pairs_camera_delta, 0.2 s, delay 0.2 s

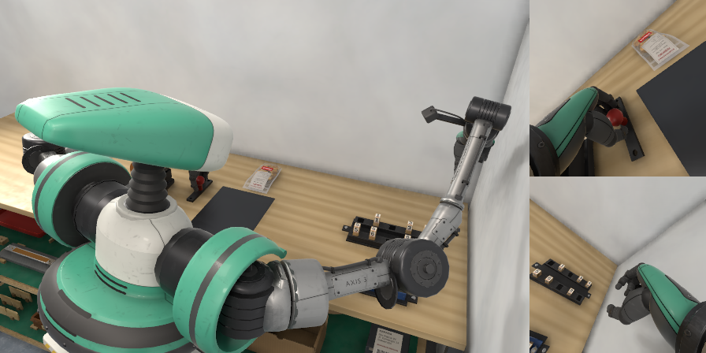R 446 -8 1020, 1 85 53, 38 -49 78, 20, tips 15 23 124, 16 72 125, 6 44 74, -10 40 66, -22 39 60. L -216 26 1455, -1 83 56, -38 51 -77, 25, tips 16 -25 124, 21 -65 125, 4 -66 125, -12 -66 122, -28 -68 109. Base. Camera 807, 2 -85 -52

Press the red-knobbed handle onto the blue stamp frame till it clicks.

R: position x=+0 y=+0 z=+0 grip=-1 thumb thumb_x=+0 thumb_y=+0 thumb_z=+0 index index_x=+0 index_y=+0 index_z=+0 middle middle_x=+0 middle_y=+0 middle_z=+0 ring ring_x=+0 ring_y=+0 ring_z=-1 little little_x=+1 little_y=+0 little_z=+0 | L: position x=+0 y=+0 z=+0 grip=-13 thumb thumb_x=-1 thumb_y=-6 thumb_z=+0 index index_x=+0 index_y=+8 index_z=+0 middle middle_x=+0 middle_y=+8 middle_z=+0 ring ring_x=+0 ring_y=+8 ring_z=+0 little little_x=+0 little_y=+8 little_z=+0 | base forward=+0 left=+0 turn_left=+0.0
